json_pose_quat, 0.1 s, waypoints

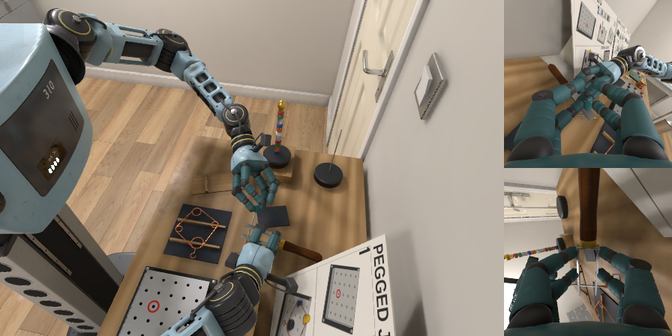R 498 -64 59, 32 81 -50, -19 -46 -87, 24, tips 19 -20 130, 19 20 130, -19 20 130, -19 -21 130. L 481 -6 128, 26 -94 -24, -82 -34 45, 10, tips 18 14 131, 19 -12 130, -19 -14 130, -19 14 130. Base. Camera 457 -400 699, 1 65 -76, 100 0 1
{"right": {"position": [0.498, -0.064, 0.059], "rotation": [0.494, -0.849, 0.166, -0.092], "gripper": 0.024, "thumb": [0.019, -0.020, 0.130], "index": [0.019, 0.020, 0.130], "middle": [-0.019, 0.020, 0.130], "ring": [-0.019, -0.021, 0.130]}, "left": {"position": [0.481, -0.006, 0.128], "rotation": [0.480, 0.723, -0.314, 0.386], "gripper": 0.010, "thumb": [0.018, 0.014, 0.131], "index": [0.019, -0.012, 0.130], "middle": [-0.019, -0.014, 0.130], "ring": [-0.019, 0.014, 0.130]}, "base": [0.000, 0.000, 0.000]}

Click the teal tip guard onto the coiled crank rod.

{"right": {"position": [0.498, -0.063, 0.057], "rotation": [0.494, -0.849, 0.164, -0.094], "gripper": 0.010, "thumb": [0.019, 0.007, 0.117], "index": [0.020, -0.021, 0.105], "middle": [-0.020, -0.020, 0.105], "ring": [-0.018, 0.022, 0.102]}, "left": {"position": [0.480, -0.008, 0.124], "gripper": 0.009, "thumb": [0.019, 0.014, 0.131], "index": [0.019, -0.012, 0.131], "middle": [-0.019, -0.012, 0.131], "ring": [-0.019, 0.012, 0.131]}}
